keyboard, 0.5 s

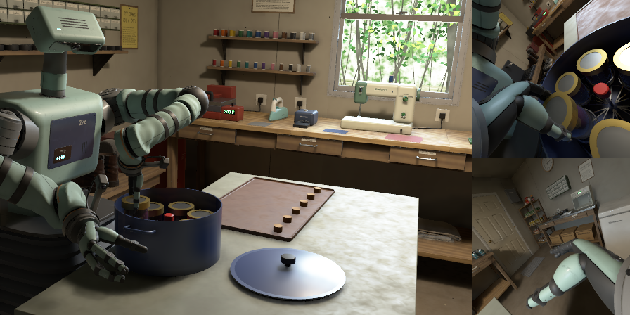R -158 364 778, 93 34 -16, -17 0 -98, 81, tips 13 -10 103, 20 86 105, 5 88 105. L -245 418 1256, 0 100 0, 26 0 -97, 66, tips 12 -1 106, 20 -80 107, 5 -78 105. Base. Camera 571, 1 23 97, 100 -5 0

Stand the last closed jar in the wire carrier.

L> a1 f15 w1 x14
